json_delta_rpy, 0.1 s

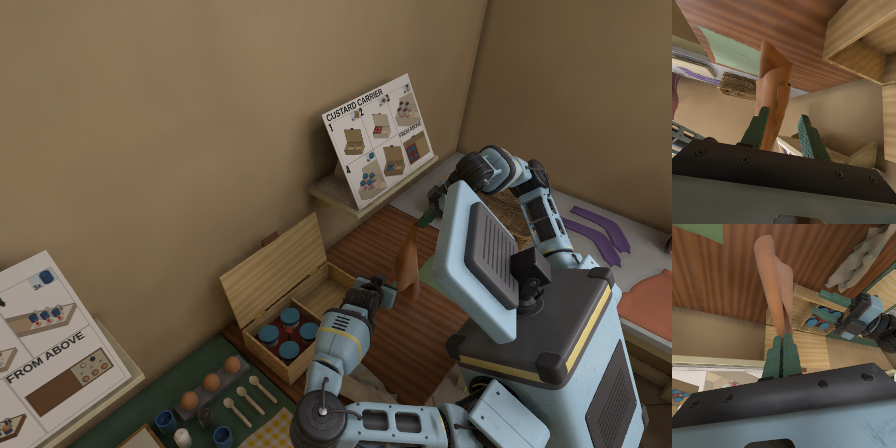R 459 -102 378, 40 30 -87, -60 80 0, 2. L 476 29 223, 23 -84 -50, 97 25 2, 41. Base. Camera 38 733 1141, 51 -57 -65, -75 -67 0

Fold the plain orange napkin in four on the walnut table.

{"right": {"position": {"x": 0.3, "y": -1.0, "z": 0.0}, "rotation": {"roll": -0.1, "pitch": -0.1, "yaw": -3.4}, "grip": 0.00}, "left": {"position": {"x": 2.2, "y": -2.0, "z": -0.3}, "rotation": {"roll": -0.1, "pitch": -0.2, "yaw": 1.1}, "grip": 0.35}}
